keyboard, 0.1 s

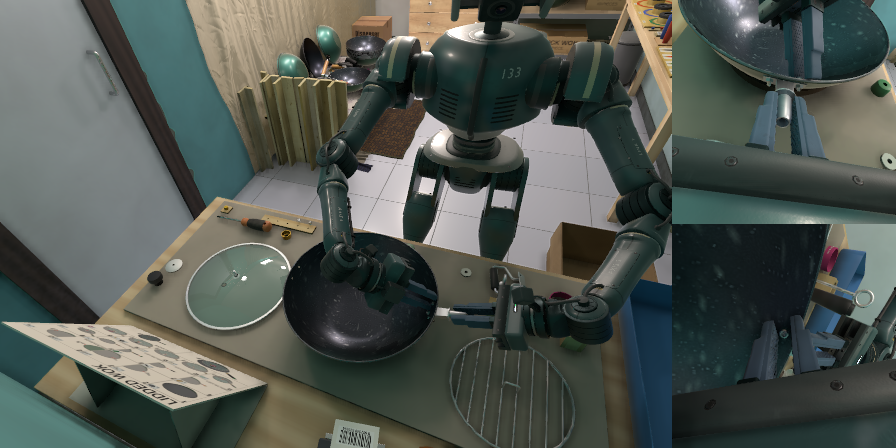R 126 654 429, 83 54 -9, 53 -75 40, 15. L 180 643 383, -83 43 36, 40 1 92, 14. Base. Camera 748, -7 69 72, 100 10 0

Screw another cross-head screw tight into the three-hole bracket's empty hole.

R> f1 x4 L> x14
